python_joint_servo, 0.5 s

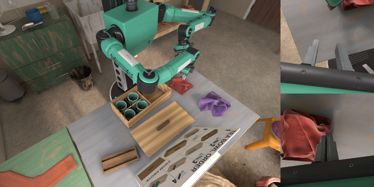R joints 87 12 -95 100 -94 85 78, 497 54 37, 0 -1 -100, -18 98 0, 2. L joints 76 47 -76 140 74 -92 55, 408 137 96, 22 -14 -97, -58 -82 -1, 34. Torso joints 500. Base. Camera 773 -667 800, -43 42 -80, 73 69 -3
right.servo_j([1.522, 0.209, -1.654, 1.752, -1.638, 1.492, 1.362])
right.gripper.move(0.002)
left.servo_j([1.330, 0.824, -1.319, 2.446, 1.295, -1.603, 0.956])
left.gripper.move(0.034)
torso.move(0.500)
base.move(0.000, 0.000, 0.000)

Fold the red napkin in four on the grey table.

right.servo_j([1.515, 0.226, -1.658, 1.763, -1.650, 1.479, 1.358])
right.gripper.move(0.014)
